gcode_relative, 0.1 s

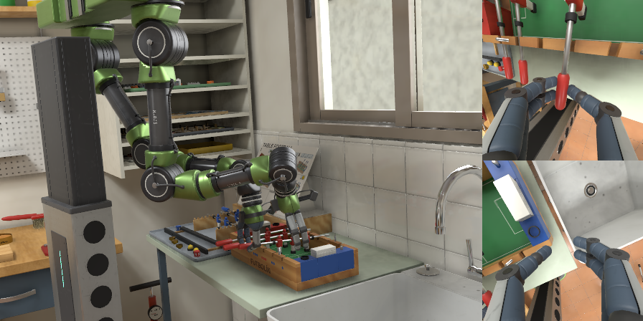R 329 -455 157, 13 -16 -98, -49 -87 8, 33, tips 0 -26 145, 12 24 146, -12 25 146. L 310 -248 112, 11 42 -90, -16 -89 -43, 12, tips 0 14 144, 12 -15 146, -12 -15 146. Base. Camera -653 -1521 589, 60 79 -13, 79 -61 -7

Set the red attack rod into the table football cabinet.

T1 G91 G1 X0.1 Y0.3 Z0.1 A0.0 B0.0 C0.0 S32.7
T2 G91 G1 X0.0 Y0.0 Z0.0 A0.0 B0.0 C0.0 S0.0
